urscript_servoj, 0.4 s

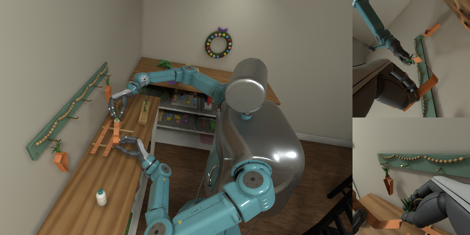R joints 97 50 -85 89 115 -35 24, 615 -129 231, -12 72 -68, 96 24 9, 2, tips 15 37 125, 22 54 126, 4 54 126. L joints 71 28 -99 109 -61 -65 42, 569 9 183, 99 11 8, -6 90 -44, 0, tips 15 -42 123, 20 -52 124, 3 -51 125. Torso joints 232. Base. Camera 365 572 825, -3 -79 -62, -99 -8 14
servoj([1.6995, 0.8774, -1.4917, 1.5464, 2.0080, -0.6142, 0.4208]) # right
rq_move(250) # right
set_thumb([0.015, 0.037, 0.125]) # right
set_index([0.022, 0.054, 0.126]) # right
set_middle([0.004, 0.054, 0.126]) # right
servoj([1.2410, 0.4838, -1.7219, 1.9063, -1.0596, -1.1369, 0.7276]) # left
rq_move(255) # left
set_thumb([0.015, -0.042, 0.123]) # left
set_index([0.020, -0.052, 0.124]) # left
set_middle([0.003, -0.051, 0.125]) # left
set_torso([0.232])
set_base([0.000, 0.000, 0.0000])

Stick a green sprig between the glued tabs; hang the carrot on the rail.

servoj([1.9690, 0.6705, -1.6887, 1.5451, 1.7410, -0.7263, 0.7431]) # right
rq_move(255) # right
set_thumb([0.017, 0.046, 0.122]) # right
set_index([0.021, 0.046, 0.123]) # right
set_middle([0.004, 0.053, 0.124]) # right
servoj([1.3308, 0.5372, -1.7266, 2.0144, -0.7405, -1.1092, 0.4651]) # left
set_thumb([0.019, -0.075, 0.105]) # left
set_index([0.019, -0.028, 0.111]) # left
set_middle([0.005, -0.036, 0.115]) # left
set_base([0.000, 0.000, -0.0002])
